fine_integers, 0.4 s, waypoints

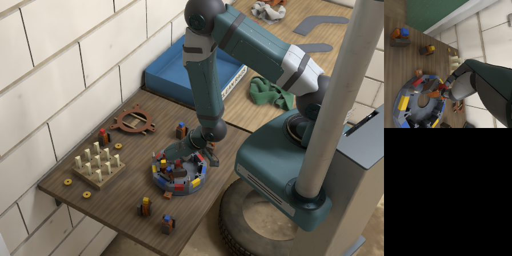R 404 142 147, 28 -30 -91, 56 82 -10, 2, tips 16 34 124, 16 58 125, 7 45 63. Base. Camera -327 785 1214, 53 -50 -68, -66 -75 5
40392,14191,14715,7905,26434,-3044,217,1603,3416,12427,1602,5802,12544,662,4464,6288,0,0,0

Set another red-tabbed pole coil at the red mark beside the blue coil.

40397,14207,13873,7977,26420,-3095,0,1664,4649,12047,1808,4512,12043,656,4409,6345,4,0,-6
